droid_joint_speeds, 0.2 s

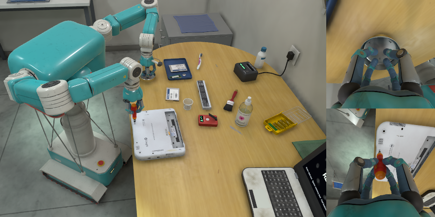R joints 116 43 -86 94 111 -84 77, 471 -75 878, 2 1 -100, 100 -7 2, 17, tips 0 -16 122, 14 0 122, 0 14 122, -16 0 122. L joints 81 87 -70 140 -85 81 16, 332 292 775, 0 0 -100, 58 -82 0, 22, tips 0 17 123, 17 0 123, 0 -18 124, -17 0 123. Torso joints 251. Base. Camera 921 -764 1674, -30 65 -69, 90 44 3

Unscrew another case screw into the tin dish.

[-0.13, 0.03, 0.20, 0.06, -0.12, -0.10, -2.13, 0.99, 0.000, 0.000, 0.000, 0.000, 0.000, 0.000, 0.000, -0.004, -0.010, 0.000, 0.000, 0.000, 0.01, 0.00, 0.00, 0.00, 0.01, 0.01, 0.00, 0.83, 0.000, 0.000, 0.000, 0.000, 0.000, 0.000, 0.000, 0.000, 0.000, 0.000, 0.000, 0.000, -0.002, 0.000, 0.000, 0.00]
